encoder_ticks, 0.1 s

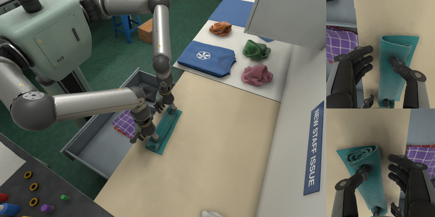R joints 98 15 -119 88 -62 8 -17, 548 -70 814, 1 3 -100, -100 0 -1, 35, tips 0 -29 146, 23 25 146, 0 24 147, -23 24 146. L joints 99 21 -120 92 -62 8 -19, 543 114 814, -1 -2 -100, 100 0 -1, 35, tips 0 28 145, 23 -24 147, 0 -24 146, -23 -25 147. Torso joints 697. Base. Camera 832 -357 1592, -32 49 -81, 87 49 -4
3163,2224,697,3053,1344,2144,1859,35,0,-29,146,23,25,146,0,24,147,-23,24,146,3171,2291,686,3094,1340,2138,1827,35,0,28,145,23,-24,147,0,-24,146,-23,-25,147,697,0,0,2048

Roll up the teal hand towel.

3159,2230,699,3072,1340,2141,1870,20,0,-23,145,23,24,146,0,25,147,-23,24,146,3168,2296,687,3110,1336,2137,1835,20,0,23,145,23,-25,147,0,-24,146,-23,-25,147,697,0,0,2048
